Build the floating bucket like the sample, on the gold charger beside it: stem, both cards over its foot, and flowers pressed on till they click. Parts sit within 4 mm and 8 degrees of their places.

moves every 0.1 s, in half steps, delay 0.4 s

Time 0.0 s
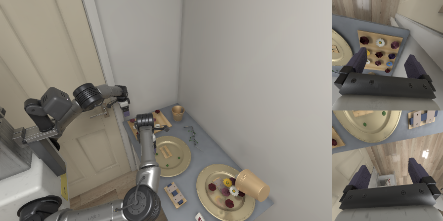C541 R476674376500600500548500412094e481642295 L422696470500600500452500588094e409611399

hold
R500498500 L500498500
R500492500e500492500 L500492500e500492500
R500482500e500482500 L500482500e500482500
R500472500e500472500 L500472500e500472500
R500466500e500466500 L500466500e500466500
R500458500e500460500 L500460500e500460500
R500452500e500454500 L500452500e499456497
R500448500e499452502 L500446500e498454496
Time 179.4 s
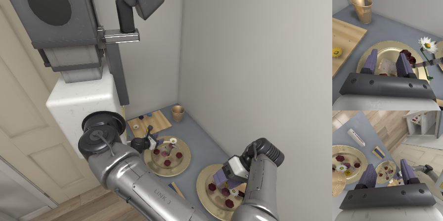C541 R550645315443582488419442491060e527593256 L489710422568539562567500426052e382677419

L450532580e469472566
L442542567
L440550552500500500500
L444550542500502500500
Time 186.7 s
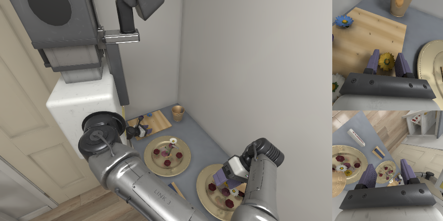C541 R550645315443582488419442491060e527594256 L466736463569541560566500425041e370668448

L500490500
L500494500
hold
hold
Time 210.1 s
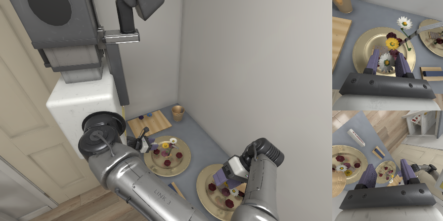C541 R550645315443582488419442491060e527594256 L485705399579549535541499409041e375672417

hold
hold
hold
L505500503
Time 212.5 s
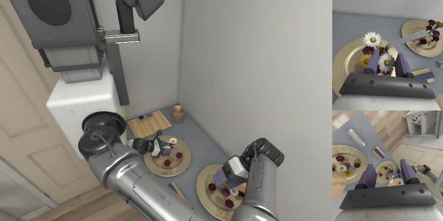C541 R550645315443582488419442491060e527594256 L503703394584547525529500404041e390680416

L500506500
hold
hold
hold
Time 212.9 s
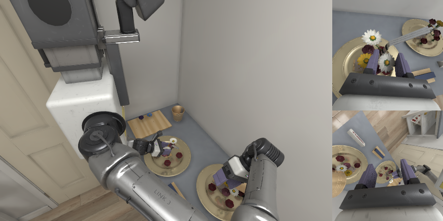C541 R550645315443582488419442491060e527594256 L503705394584547525529500404041e390680416

L500500500498500499510
hold
L499500502500500500500
hold
hold
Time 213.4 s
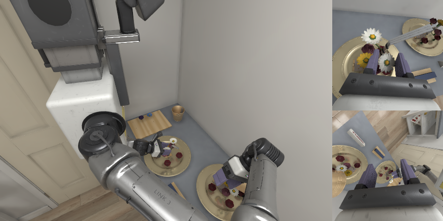C541 R550645315443582488419442491060e527594256 L503706394584547525529500404041e390681417

hold
hold
hold
hold
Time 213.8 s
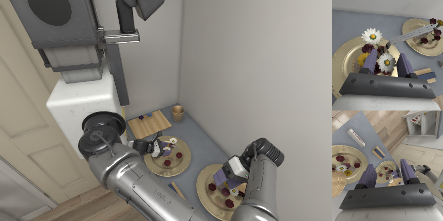C541 R550645315443582488419442491060e527594256 L503706394584547525529499404051e390680417

hold
L500498500
L498492499
L498482499
L497472498
L498472499500498500461
L497476501
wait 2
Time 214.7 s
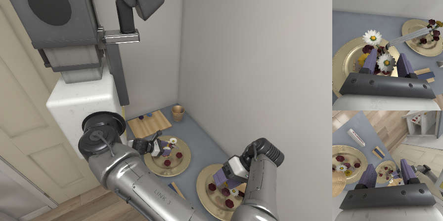C541 R550645315443582488419442491060e527594256 L502702394584547525529499404051e389680416

L500506500
L500508500
L500510500
L500512500
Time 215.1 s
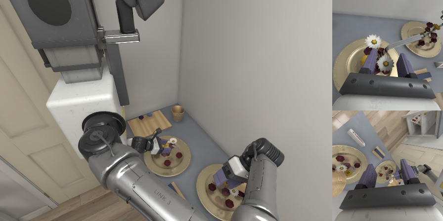C541 R550645315443582488419442491060e527594256 L502699394584547526530499405048e388680415

L500512500
L500512500
L498512499
L498512499
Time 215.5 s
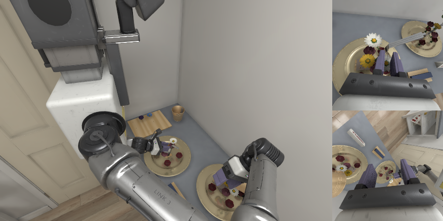C541 R550645315443582488419442491060e527594256 L502701394584547526530499405012e388680415

L498514499
hold
hold
hold
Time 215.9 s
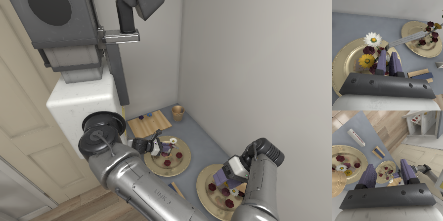C541 R550645315443582488419442491060e527594256 L502702394585546526530499405012e388680416

L497510501
L494506501
L488498500
L482490495
L473484490
L468482491500500500500
L472486496503502495500
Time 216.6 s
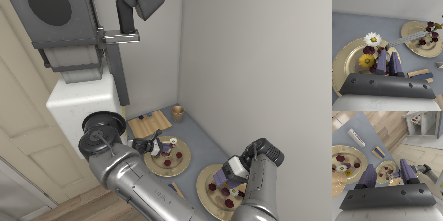C541 R550645315443582488419442491060e527594256 L502702394585546526530499405012e388680416

L481490504505502492500
L494492517513502484500
L501492527519504479522
L504492534524506475500
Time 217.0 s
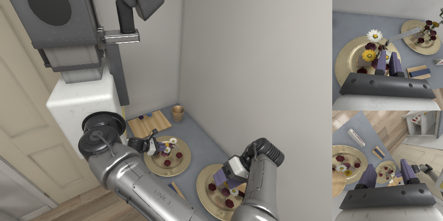C541 R550645315443582488419442491060e527594256 L496699392584547526530500404012e384677415

L505490537526506471500
L505490539527506470500
L505488539525506469500
L504490538525506469500e525510576
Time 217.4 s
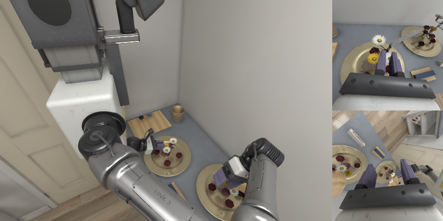C541 R550645315443582488419442491060e527594256 L495697396590533528528506404013e381677420

L503490535525504469500e530508575
L505490537527504470500
L505488537527506470500
L506490535528506475500
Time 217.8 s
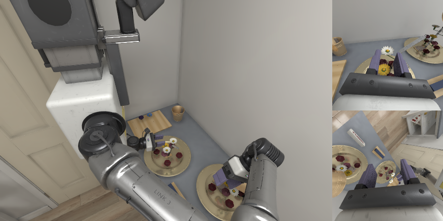C541 R550645315443582488419442491060e527594256 L496694405596505527526520405034e384679437

L511490531530508479500
L521492523532508487500
L527492520534508496500
L535494516537508502500
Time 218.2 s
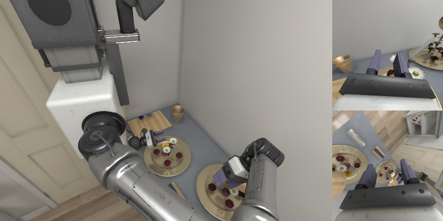C541 R550645315443582488419442491060e527594256 L497692412596482523528531409034e389679448

L536494514539508506500
L539494513538508508500
L537496512538508508500
L538496515539508506500
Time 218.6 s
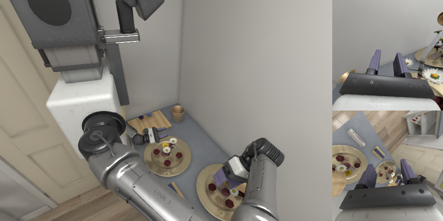C541 R550645315443582488419442491060e527594256 L501691417595471512525549417034e394679457

L538496515541508507500
L538496515539508509500
L536496514538508508500
L536496514538508508500
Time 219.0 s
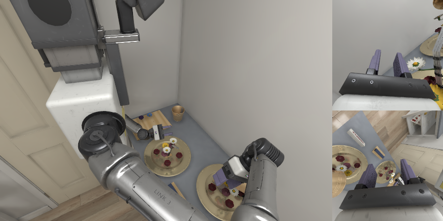C541 R550645315443582488419442491060e527594256 L509690420597475498518572433034e398679463

L536498518537506510500
L529504529530504517500
L521510538524504523500
L510512543519502526500e457526372
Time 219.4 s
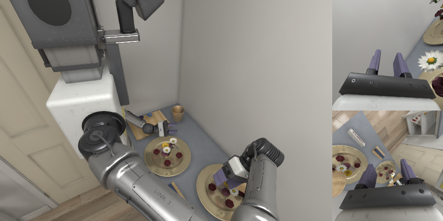C541 R550645315443582488419442491060e527594256 L518689423598484485509590458034e402678467

L503516547513500528500e467528335
L496526554509498534500
L495528563509498537500
L497528570510496540500
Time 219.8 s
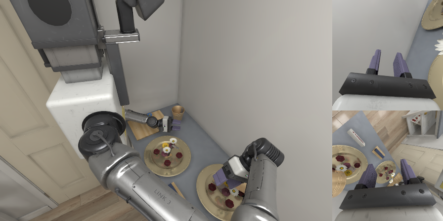C541 R550645315443582488419442491060e527594256 L523690429598498481497597474034e400680461

L498528568510496540500
L497526567510496540500
L496524569512496541500
L497524567510498540500
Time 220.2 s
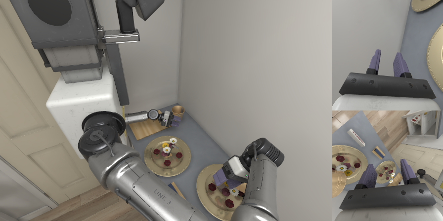C541 R550645315443582488419442491060e527594256 L522695443595527483470594482034e398685432

L497524567511498538500
L494524568511498538500
L495524566510496540500
L494522568512496541500
